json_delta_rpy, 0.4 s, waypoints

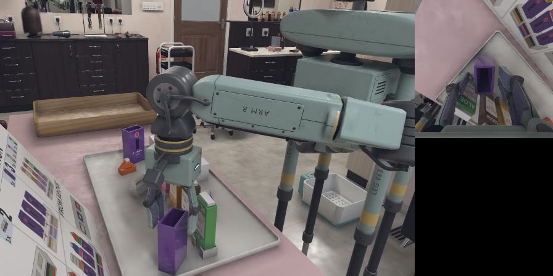R 683 -22 964, 0 0 -100, 47 -88 0, 60. Base. Camera 978 371 1343, -63 -67 -40, -74 67 5

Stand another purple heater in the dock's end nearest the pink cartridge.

{"arm": {"position": {"x": 0.5, "y": -0.1, "z": -9.2}, "rotation": {"roll": -0.1, "pitch": -0.2, "yaw": 0.0}, "grip": 0.36}, "base": {"forward": 0.0, "left": 0.1, "turn_left": 0.0}}
